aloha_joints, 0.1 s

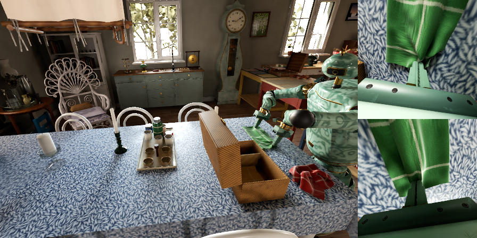R joints 74 52 -70 132 90 -108 3, 471 -183 24, 30 8 -95, 92 25 31, 2. L joints 113 15 -112 130 97 -98 74, 406 55 24, 31 7 -95, -91 -25 -32, 2. Torso joints 180. Base. Camera 857 1073 683, 16 -88 -44, -99 -17 -3
[1.980, 0.263, -1.961, 2.263, 1.701, -1.714, 1.283, 0.02, 1.289, 0.901, -1.222, 2.299, 1.568, -1.883, 0.059, 0.02, 0.180, 0.000, 0.000, 0.000]

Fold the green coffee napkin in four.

[1.980, 0.260, -1.961, 2.264, 1.701, -1.715, 1.288, 0.00, 1.287, 0.904, -1.222, 2.303, 1.567, -1.883, 0.060, 0.02, 0.180, 0.000, 0.000, 0.000]
